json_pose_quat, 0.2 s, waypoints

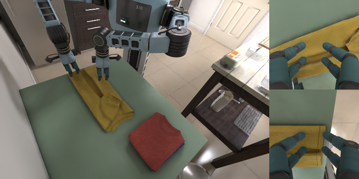R 439 -200 51, -7 4 -100, -50 -87 0, 34, tips 19 -25 131, 19 25 131, -19 25 131, -19 -24 131. L 407 -28 73, 3 -3 -100, 79 62 1, 34, tips 18 25 131, 19 -25 131, -19 -25 131, -19 25 131. Base. Camera 857 259 596, -64 -13 -76, -36 92 14
{"right": {"position": [0.439, -0.200, 0.051], "rotation": [0.009, -0.965, 0.258, 0.038], "gripper": 0.034, "thumb": [0.019, -0.025, 0.131], "index": [0.019, 0.025, 0.131], "middle": [-0.019, 0.025, 0.131], "ring": [-0.019, -0.024, 0.131]}, "left": {"position": [0.407, -0.028, 0.073], "rotation": [0.019, 0.438, 0.899, -0.006], "gripper": 0.034, "thumb": [0.018, 0.025, 0.131], "index": [0.019, -0.025, 0.131], "middle": [-0.019, -0.025, 0.131], "ring": [-0.019, 0.025, 0.131]}, "base": [0.000, 0.000, 0.000]}

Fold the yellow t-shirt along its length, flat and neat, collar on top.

{"right": {"position": [0.439, -0.201, 0.051], "ring": [-0.019, -0.025, 0.131]}, "left": {"position": [0.383, -0.062, 0.072], "rotation": [0.025, 0.385, 0.923, -0.009], "index": [0.019, -0.025, 0.132], "middle": [-0.019, -0.025, 0.132], "ring": [-0.019, 0.026, 0.131]}}
